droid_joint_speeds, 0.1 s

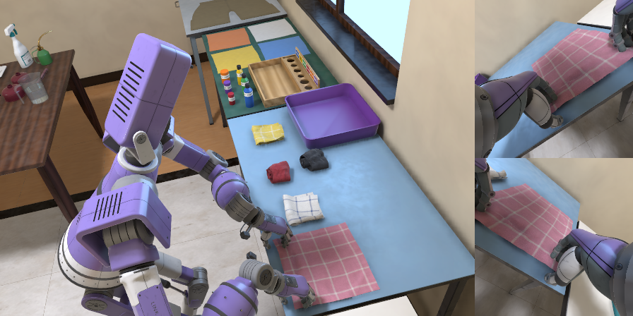R joints 41 54 -37 123 25 -68 46, 442 -209 776, -4 0 -100, 99 11 -4, 36, tips 15 21 124, 21 72 126, 4 72 125, -13 73 122. L joints 60 20 -68 115 4 -97 71, 422 -10 776, -4 -1 -100, -100 -4 4, 36, tips 14 -21 124, 21 -72 125, 4 -72 125, -13 -73 122. Torso joints 404. Base. Camera 367 -804 1876, -2 75 -66, 99 -9 -13

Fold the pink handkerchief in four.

[0.00, 0.00, 0.00, 0.00, 0.00, 0.00, 0.00, 0.62, 0.000, 0.000, 0.000, 0.000, 0.000, 0.000, 0.000, 0.000, 0.000, 0.000, 0.000, 0.000, 0.01, -0.01, 0.01, 0.01, 0.01, -0.02, -0.01, 0.62, 0.000, 0.000, 0.000, 0.000, 0.000, 0.000, 0.000, 0.000, 0.000, 0.000, 0.000, 0.000, 0.000, 0.000, 0.000, 0.00]
